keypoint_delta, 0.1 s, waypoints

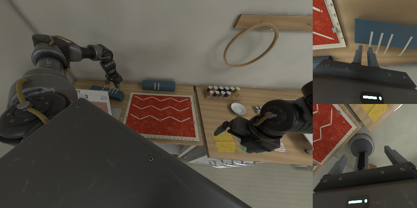R 292 411 105, 0 100 0, 85 0 -53, 110. L -311 624 586, 0 100 -1, -93 0 38, 16. Base. Head 32 56. Camera 1519, 0 83 56, 100 0 0

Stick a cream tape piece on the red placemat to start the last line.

R500500500 L488512515500501498502501505 B500500500 E496498
